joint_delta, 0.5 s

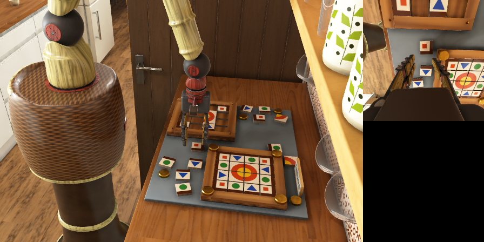R joints 17 13 45 102 2 19 -102, 456 -126 81, 0 1 -100, 99 -11 0, 52. Torso joints 417. Base. Camera 385 -1160 843, 2 83 -55, 100 -2 0

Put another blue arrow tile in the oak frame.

R636514501488492495351500 B500500500
